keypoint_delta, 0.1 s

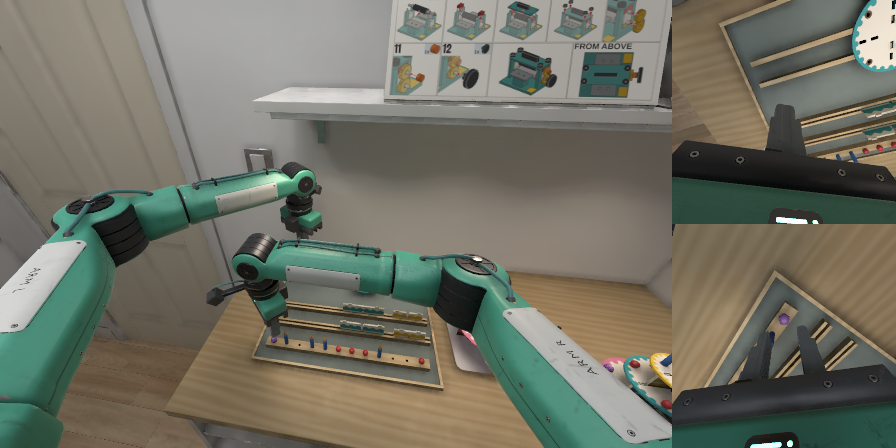R -150 528 368, -1 100 0, -59 0 81, 30. L -93 464 581, 1 100 -1, 81 -1 -59, 0. Base. Camera 613, 0 55 83, 100 0 0

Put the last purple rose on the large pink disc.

R500513500 L500500500504500497496500503 B500500500
